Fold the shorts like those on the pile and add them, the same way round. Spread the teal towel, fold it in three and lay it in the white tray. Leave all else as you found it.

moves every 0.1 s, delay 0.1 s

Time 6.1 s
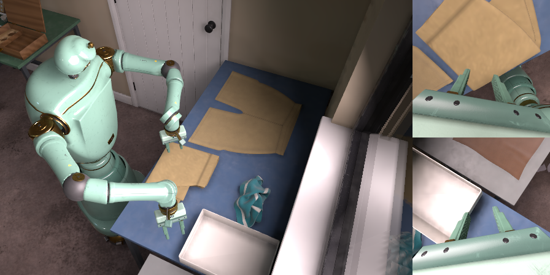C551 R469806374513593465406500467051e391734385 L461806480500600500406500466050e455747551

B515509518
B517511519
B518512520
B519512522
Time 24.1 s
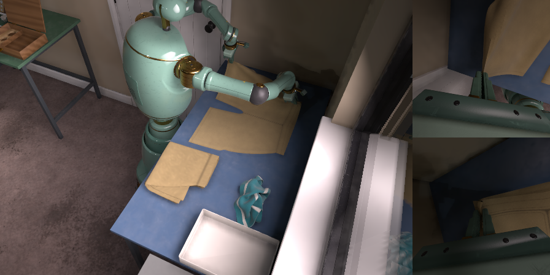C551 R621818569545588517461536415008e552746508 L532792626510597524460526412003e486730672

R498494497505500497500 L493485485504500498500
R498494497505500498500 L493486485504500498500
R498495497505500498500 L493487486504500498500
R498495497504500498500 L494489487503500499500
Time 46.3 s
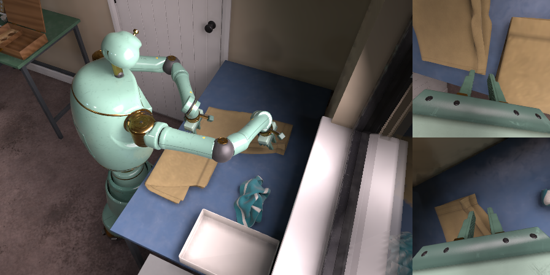C551 R577809486539592508456526414028e511740428 L486809510510598519456521413030e455752567

B521519470
R500499500 B522521468
B523522467
B525523464
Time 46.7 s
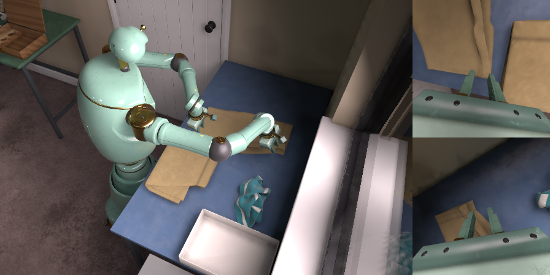C551 R580809481539592504449526418028e508740429 L491809513511598518448521417030e464752572

B526524463
B527524463
B526523464
B525523464
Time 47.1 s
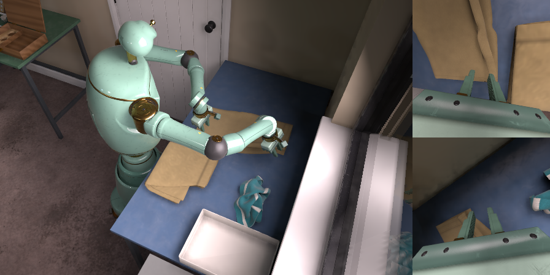C551 R582809474540592500440526424028e505740431 L497809516513598516439521423030e477752578

B524522465
B522521468
B521520471
B519518473
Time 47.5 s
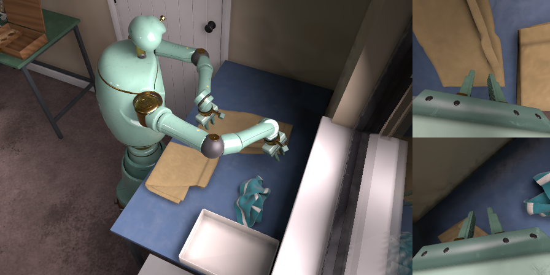C551 R583809468539592496433526431028e502740433 L503809518515598515432521430030e490752582

B516515477
B514512481
B511510485
B508508488
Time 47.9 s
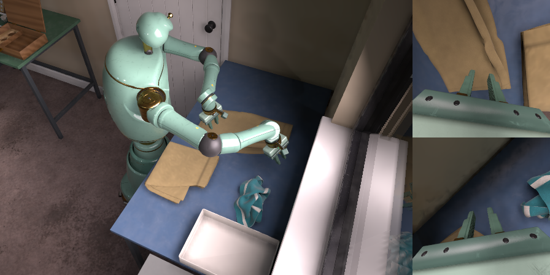C551 R584809464539592493428526436028e501740434 L507809519516598514427521435030e499752584

B504505493
hold
hold
hold
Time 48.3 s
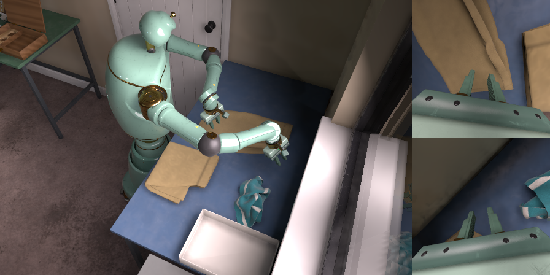C551 R584809462539592492426526437028e500740435 L509809520516598513425521437030e502752584

hold
hold
hold
R498499504500501500503 L500499500500501500503
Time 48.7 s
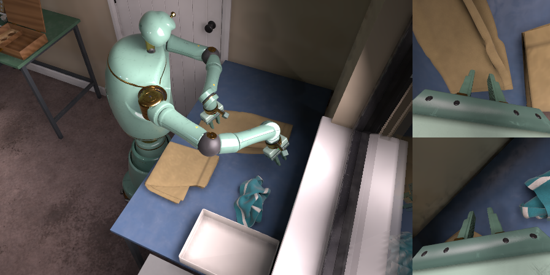C551 R584809462539592492426526437028e500740435 L509809520516598513425521437030e502752584

R497500510501502501508 L502500500500502501507
R496500518501504502500 L505500501500504501500
R494500526502506503508 L507500501499506501507
R492500534502508504500 L509501501499509502500
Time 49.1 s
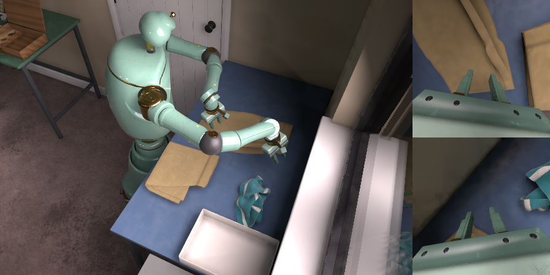C551 R583809468537593492423525441044e501740436 L510809520516598512422520440044e502753585

R490501541503510505508 L510501500499511503508
R490503543503511505500 L511502500499511503500
R490504542504511505508 L511503500499511503509
R490504539504511506500 L509504501499512503500
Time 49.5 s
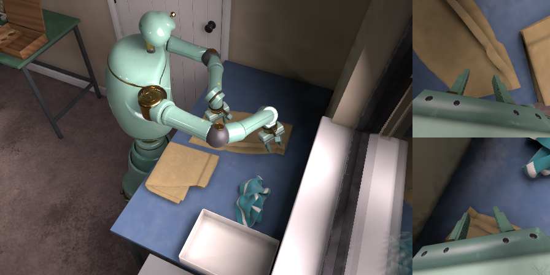C551 R578810485529595491414522454060e507740445 L515810520513599509413516453061e502756587

R490504536504511506508 L509504500499512503508
R491505533503511505500 L508505500499512503500
R492506531503511505509 L507506500499512503508
R493506528504511505500 L506507500499512502500
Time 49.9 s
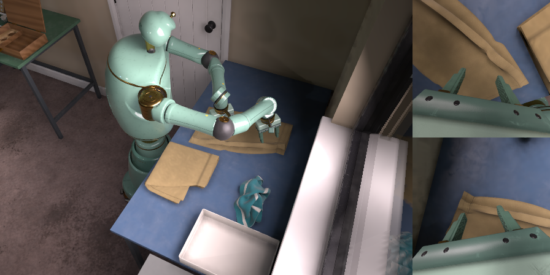C551 R574812500519598492406516471077e513741455 L519812520509599505405510470077e501761588

R493507525504511505508 L506508500499512502508
R494508521504511505500 L504508500499512503500
R494509518504511506508 L503508500499511503508e496513500
R495509515504511506500 L503509500499511503500
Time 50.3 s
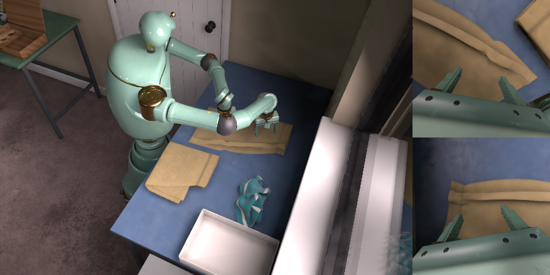C551 R572816510510599495401509489093e516744463 L521816520505600503401505488093e500765588

R496509512503510505507 L502510500499512503507
R497510508503510504500 L500511499499511503500
R498512505503509504500 L500512500499509502500
R499517502502505502500 L500517500499506501500
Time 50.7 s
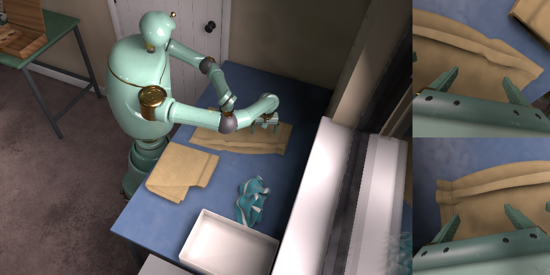C551 R570820515501600499400502505100e517748468 L522821520500600501400500504100e498770588

R500521500 L500522500
R499523500500500500500 L499523500
R499520500 L499519500
R500514500 L499513500
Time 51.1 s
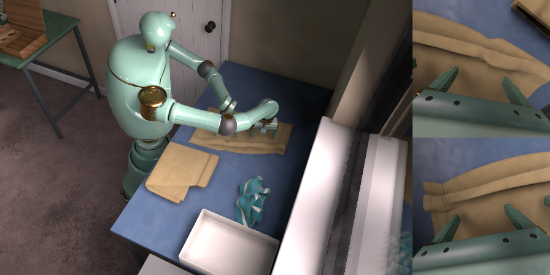C551 R570830515500600500400500507100e517753471 L522830520500600500400500508100e496775587

R500508500 L499508500
L500504500
R499500500 L500501500
hold
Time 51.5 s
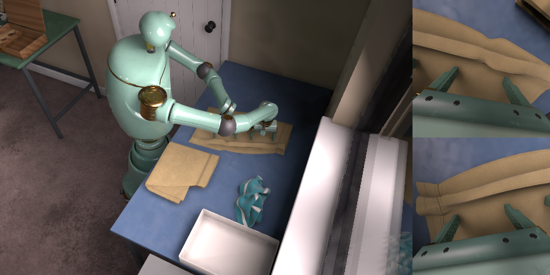C551 R570833515500600500400500507100e517756472 L522833520500600500400500508100e495777587

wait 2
R500500499 L500499499
R500500497 L500499498499500500500
R499499495 L499499496497500500500
R499499494499500500500 L499499494496500500500
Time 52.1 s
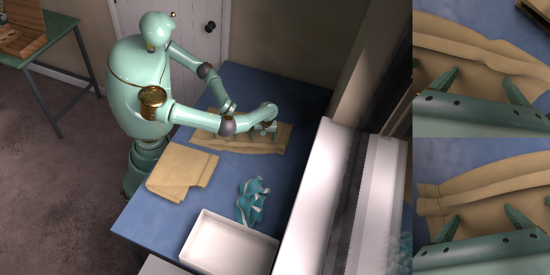C551 R570833514500600500400500507100e517756471 L522833520500600499400500508100e495777587

R499499492498500500500 L499498491495500500500
R498499490497500500500 L499498489493500501500
R498498487497500500500 L498498488492500501500
R499498486497501501500 L498497487492500500500
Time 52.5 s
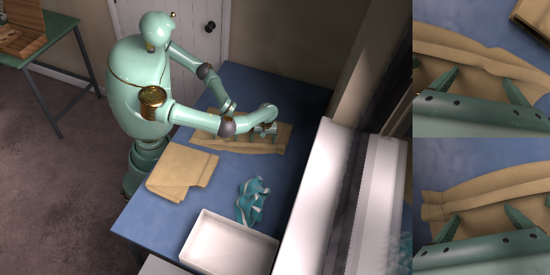C551 R570833511500600497400500507100e516755469 L522833516499600490400500508100e494778587

R498498486497501501500 L498497486492500500500
R498497486497500500500 L498497486492500501500
R498497486496500500500 L498497486492500501500
R498498486496500501500 L498498486492500500500
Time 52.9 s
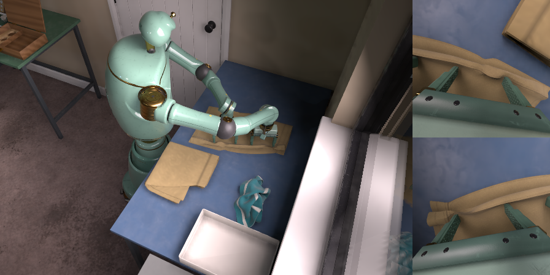C551 R569832504500600492400500508100e516754467 L521831510498598479400500508100e493780587

R498499486496500501500 L498499486493500500500
R499500486496500500500 L498500485493500501500
R498500486496500500500 L498500485492500501500
R498500485496500500500 L499500486492499500500
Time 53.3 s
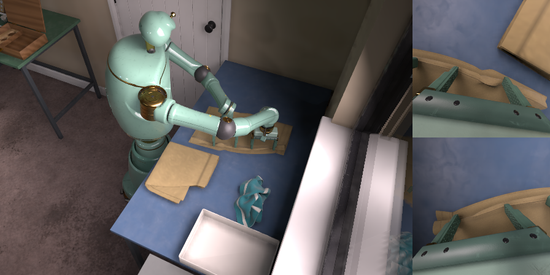C551 R569832498499599486400500508100e516752465 L521831503497595468400500508100e491782586

R498499485496500500500 L498499486493500500500
R498498485496500501500 L498498485493500501500
R499497488497500501500 L499497488495500500500
R499496493498500500500 L499497493497500500500
